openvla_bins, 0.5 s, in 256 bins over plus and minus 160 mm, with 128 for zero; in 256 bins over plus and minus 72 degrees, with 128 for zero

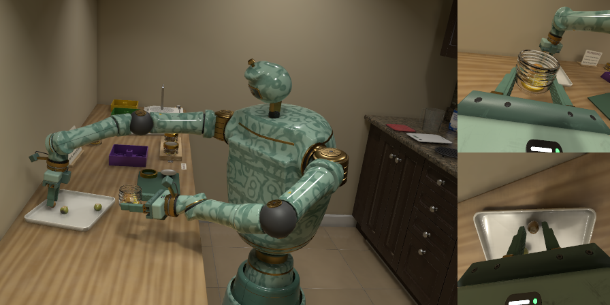R -601 162 1507, -25 92 31, -4 -33 94, 33. L -297 148 1337, -97 -5 23, 24 -30 92, 62. Base. Camera 1596, 10 -94 -32

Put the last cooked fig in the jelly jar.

127 131 129 128 128 128 70 128 128 128 128 128 128 121 128 128 128
